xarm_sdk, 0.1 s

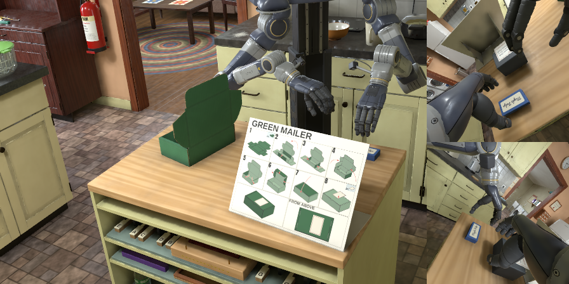R 439 -154 147, 33 23 -91, 75 53 40, 58, tips 15 10 124, 21 83 126, 4 83 125, -13 84 121, -27 86 109. L 519 -35 104, 1 -1 -100, -69 73 -1, 83, tips 15 3 124, 21 -96 125, 4 -95 125, -13 -96 122, -28 -97 106. Base. Camera 1947 -721 885, -88 11 -46, 17 98 -9
right.set_servo_cartesian([439.2, -154.0, 146.7, 156.2, 0.0, 125.3])
right.set_gripper_position(514)
right.move_thumb(14.8, 10.2, 124.4)
right.move_index(20.9, 83.2, 125.6)
right.move_middle(4.1, 83.4, 125.3)
right.move_ring(-12.5, 83.6, 121.3)
right.move_little(-27.2, 86.2, 109.5)
left.set_servo_cartesian([518.8, -34.6, 104.3, -179.2, 0.0, -136.7])
left.set_gripper_position(738)
left.move_thumb(15.3, 2.6, 124.2)
left.move_index(20.7, -96.1, 125.3)
left.move_middle(3.6, -95.5, 125.3)
left.move_ring(-13.0, -96.4, 121.9)
left.move_little(-27.6, -96.7, 106.3)
base.move(0.0, 0.0, 0.0)

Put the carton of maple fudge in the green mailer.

right.set_servo_cartesian([439.0, -154.0, 147.0, 156.2, 0.1, 125.3])
right.set_gripper_position(516)
right.move_thumb(14.9, 10.3, 124.4)
right.move_index(20.9, 83.8, 125.5)
right.move_middle(4.1, 83.6, 125.3)
right.move_ring(-12.5, 83.7, 121.3)
left.set_servo_cartesian([522.7, -49.5, 70.6, -180.0, 0.0, -137.2])
left.set_gripper_position(739)
left.move_thumb(15.4, 2.1, 124.1)
left.move_index(20.7, -96.3, 125.2)
left.move_middle(3.6, -95.3, 125.2)
left.move_ring(-13.0, -96.2, 121.8)
left.move_little(-27.4, -96.1, 106.6)
base.move(-0.2, 0.0, 0.0)
